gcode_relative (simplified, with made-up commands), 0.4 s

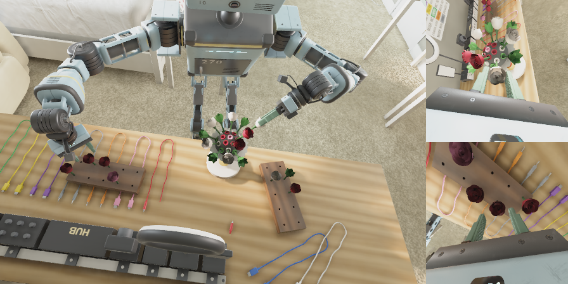R 565 -534 133, -3 1 -100, 60 -80 -3, 51. L 505 106 254, 26 -75 -61, -68 31 -66, 36. Base. Camera 961 -135 880, -51 8 -86, 5 100 7

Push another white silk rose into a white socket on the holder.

T2 G91 G1 X1.5 Y-6.9 Z-5.5 A0.0 B0.0 C-0.5 S30.8
